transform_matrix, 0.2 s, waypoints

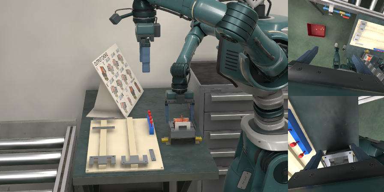R 254 -285 62, 0 7 -100, -100 0 0, 91. L 430 234 442, 0 0 -100, 0 -100 0, 110. Base. Camera 515 1585 788, -6 -95 -31, -100 6 -1
right matrix: 0.003 -1.000 0.003 0.254 -0.998 -0.003 0.068 -0.285 -0.068 -0.004 -0.998 0.062; gripper: 0.091
left matrix: 1.000 0.001 0.000 0.430 0.001 -1.000 -0.001 0.234 0.000 0.001 -1.000 0.442; gripper: 0.110
base: 0.000 0.000 0.000

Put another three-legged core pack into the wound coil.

right matrix: 0.004 -1.000 0.003 0.254 -0.998 -0.003 0.068 -0.285 -0.068 -0.003 -0.998 0.062
